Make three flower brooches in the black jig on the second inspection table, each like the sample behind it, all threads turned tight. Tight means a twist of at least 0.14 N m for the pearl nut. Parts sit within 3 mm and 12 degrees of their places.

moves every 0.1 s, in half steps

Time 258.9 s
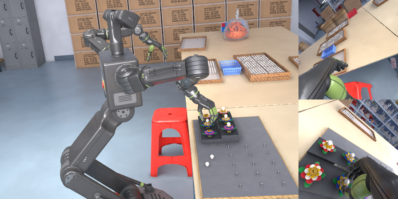C520 R553684660500600500596500472023t515528624i521565625m504566625r488566622l472568609e536600600 L498640810501600499402501480096t515512623i521394624m504394625r487393622l472396602e398597801

R502498498m500496500r500495500l500495500
Rt500504500i500496500m500496500r500495500l500496500
Rt500503500m500496500
Ri500496500m500496500
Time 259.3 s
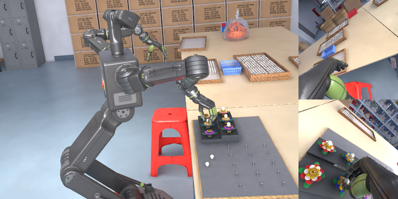C520 R553684660500600500596500472011t515534624i521560625m504560625r488559622l472561609e536600599 L498640810501600499402501480096t515512623i521394624m504394625r487393622l472396602e398597801

Rt500503499i500499500m500501500r500497500l501497500
Rt501505499m500501500
R500500498500506500500t501505498
R500500498500542500500t500504499i500498499m500498500r500498500l500498500
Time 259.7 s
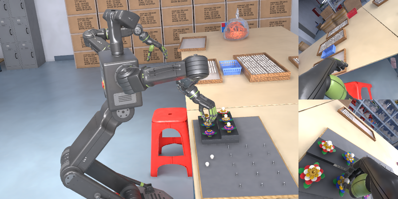C520 R553684660500600500596500470010t515536624i521561626m504561625r488556622l473559609e536600600 L498640810501600499402501480096t515512623i521394624m504394625r487393622l472396602e398597801

R502500498500580500500i500497499
R502500498500598500500
R502500498500600500500t501504499l500499500
R501500496500598500500t502505499i500497499m500498499e515518546
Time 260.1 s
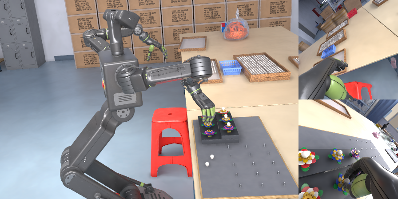C520 R553684660500600500556500417009t514536624i521559625m504560626r488555622l473557609e541605612 L498640810501600499402501480096t515512623i521394624m504394625r487393622l472396602e398597801

R501500496500600500500e509496547
R501500496500600500500t503506498
R500498498500598500500
R499500496500598500500i499497499
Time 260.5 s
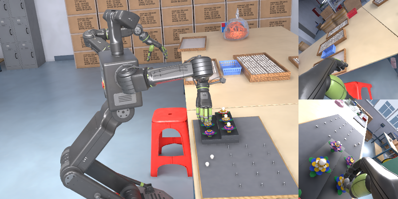C520 R553684660500600500484500401008t515536624i522559625m504560625r488555622l473557609e543607618 L498640810501600499402501480096t515512623i521394624m504394625r487393622l472396602e399597801

R499500496500598500500m500498499
R499500496500600500500e497514480
R499500496500600498500
R499498496500598498500
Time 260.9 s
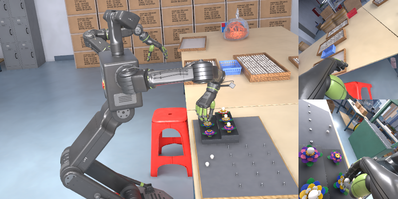C520 R553684659500600499420500440008t515536624i521559625m504559625r488555622l473557609e543611615 L498640810501600499402501480096t515512623i521394624m504394625r487393622l472396602e399597801

R497500496502598500500
R497500496502600500500
R497500496500600500500
R497500496500600498500
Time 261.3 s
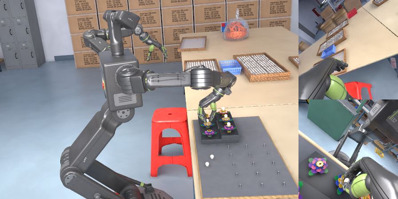C520 R553684659500600499401500511008t515536624i521559625m504559625r488555622l473557609e539614602 L498640810501600499402501480096t515512623i521394624m504394625r487393622l472396602e399597801

R498500498502598498500
R498498498502600498500
R498498498502600498500
R498500498502598498500
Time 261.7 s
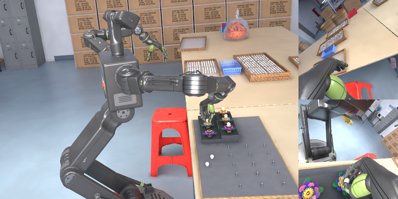C520 R553684659500600499435501576008t515536624i521559625m504559625r488555622l473557609e530614586 L498640810501600499402501480096t515512623i521394624m504394625r487393622l472396602e399597801

R498500498502592500500t501504499
R498498498502556500500t500501500i500499500m500499500
R498500500502520500500t500499500i500501500m500501500r500501500l500501500
Rt500497500i500504500m500503500r500504500l500504500
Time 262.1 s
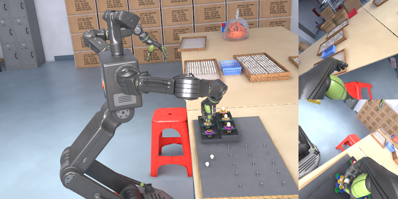C520 R553684659500600500475500597009t514535624i521560625m504559625r488555622l473557609e523613577 L498639810501600499402501480096t515512623i521394624m504394625r487393622l472396602e399597801

Rt500495500i500506500m500506500r500506500l500506500
Rt501493500i500507500m500506500r500511500l499511500
R500498498i500503500l500508500
Rl500506500
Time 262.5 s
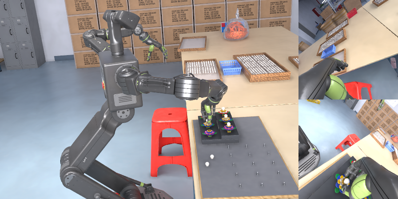C520 R553685659500600500475500597022t515529624i521566625m504566625r488565622l472567609e523613577 L498640810501600499402501480096t515512623i521394624m504394625r487393622l472396602e399597801

R500498498500492498500
R500500498498454498500
R502500498498412500500e549502559
R502500500500394502500
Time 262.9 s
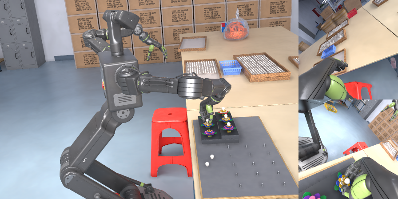C520 R553685659501600499444501583023t515527624i521566625m504566625r488567622l472569609e528614583 L498639810501600500402501480096t515512623i521394624m504394625r487393622l472396602e399597801

R502498500500390502500
R500498500498388502500
R502498500498388500500
R502500500498390500500
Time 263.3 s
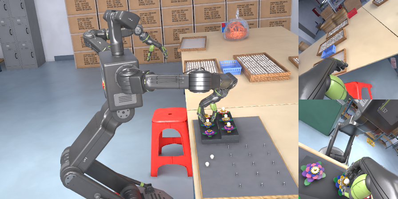C520 R553684659500600500401500513024t515527624i521566625m504566625r488567622l472569609e538615601 L498640810501600499402501480096t515512623i521394624m504394625r487393622l472396602e399597801

R500498498498390500500
R500498498498388500500e518482564
R502498500500388500500
R502498500500390500500e507464547
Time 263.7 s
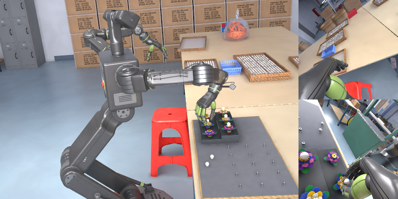C520 R553685660500600501424500435024t515527624i521566625m504566625r488567622l472569609e543612614 L498640810501600499402501480096t515512623i521394624m504394625r487393622l472396602e399597801

R500498498498392500500
R498498500498392500500e499466522
R498498500500390500500
R500498500500390500500
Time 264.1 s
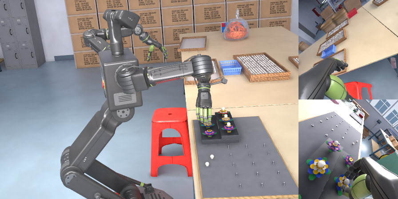C520 R553685660500600500496500400024t515527624i521566625m504566625r488567622l472569609e542605619 L498640810501600499402501480096t515512623i521394624m504394625r487393622l472396602e399597801

R500498500500390500500
R498498498500392500500
R498498498500392500500
R498498500500392500500
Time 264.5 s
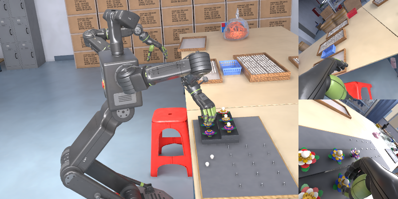C520 R553685660500600500571500430024t515527624i521566625m504566625r488567622l472569609e540600611 L498640810501600499402501480096t515512623i521394624m504394625r487393622l472396602e399597801

R496498501500398500500e472496421
R498500498500436500500
R500500498
hold
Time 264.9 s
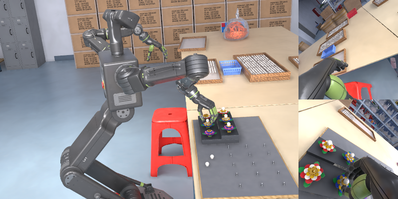C520 R553685660500600499596500473024t515527624i521566625m504566625r488567622l472569609e536599600 L498639810501600499402501480096t515512623i521394624m504394625r487393622l472396602e398597801

hold
Rt500504500i500497500m500496500r500494500l500495500
hold
Ri500497500m500496500r500494500l500494500
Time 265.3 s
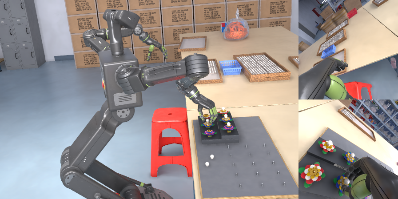C520 R553685660500600499596500472018t515530624i521564625m504563625r488563622l472565609e536600600 L498640810501600499402501480096t515512623i521394624m504394625r487393622l472396602e398597801

Rt500503500i500497500m500496500r500496500l500495500
Ri500497500m500496500
Rt499503500i500497500
Rt499503500i500497500
